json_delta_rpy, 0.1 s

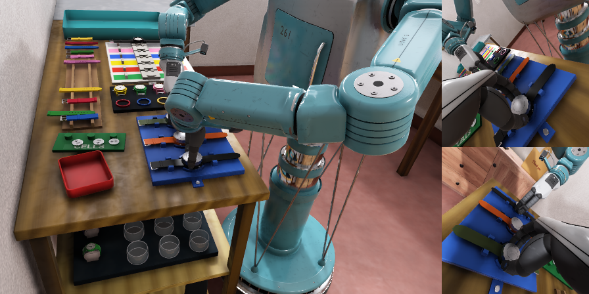R 396 -119 837, 0 -1 -100, 44 90 -1, 37, tips 16 21 124, 24 73 125, 6 74 125. L 436 57 836, 0 1 -100, 44 90 1, 37, tips 14 -21 124, 24 -74 125, 7 -74 125. Base. Camera 735 593 1297, -47 -67 -57, -86 51 11

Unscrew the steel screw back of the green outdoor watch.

{"right": {"rotation": {"roll": 0.2, "pitch": 0.1, "yaw": 9.2}, "grip": 0.23, "index": {"index_x": -0.2, "index_y": -1.5, "index_z": -0.6}, "middle": {"middle_x": -0.1, "middle_y": -1.4, "middle_z": -1.0}}, "left": {"position": {"x": -0.4, "y": 0.0, "z": -0.2}, "rotation": {"roll": 0.0, "pitch": 0.1, "yaw": 9.5}, "grip": 0.23, "thumb": {"thumb_x": 0.4, "thumb_y": -0.9, "thumb_z": 0.6}, "index": {"index_x": 0.2, "index_y": 1.5, "index_z": -0.1}, "middle": {"middle_x": -0.5, "middle_y": 1.4, "middle_z": -0.2}}}
